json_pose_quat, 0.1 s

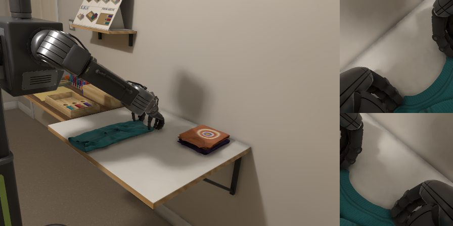R 611 -75 795, -7 14 -99, 99 10 -6, 31, tips 13 18 104, 18 61 105, 4 61 105, -11 62 102, -23 63 92. L 618 47 795, -8 -13 -99, -98 18 6, 31, tips 13 -18 105, 17 -61 106, 3 -61 105, -11 -61 102, -23 -63 92. Base. Camera -318 -1037 1385, 69 63 -35, 69 -72 7
{"right": {"position": [0.611, -0.075, 0.795], "rotation": [0.074, -0.669, -0.739, -0.027], "gripper": 0.031, "thumb": [0.013, 0.018, 0.104], "index": [0.018, 0.061, 0.105], "middle": [0.004, 0.061, 0.105], "ring": [-0.011, 0.062, 0.102], "little": [-0.023, 0.063, 0.092]}, "left": {"position": [0.618, 0.047, 0.795], "rotation": [0.074, 0.641, -0.764, 0.023], "gripper": 0.031, "thumb": [0.013, -0.018, 0.105], "index": [0.017, -0.061, 0.106], "middle": [0.003, -0.061, 0.105], "ring": [-0.011, -0.061, 0.102], "little": [-0.023, -0.063, 0.092]}, "base": [0.000, 0.000, 0.000]}

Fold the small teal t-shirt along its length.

{"right": {"position": [0.611, -0.075, 0.794], "rotation": [0.074, -0.669, -0.739, -0.028], "thumb": [0.013, 0.017, 0.104], "middle": [0.003, 0.061, 0.105]}, "left": {"position": [0.618, 0.047, 0.794], "rotation": [0.073, 0.641, -0.764, 0.024], "gripper": 0.030, "index": [0.017, -0.060, 0.106]}}
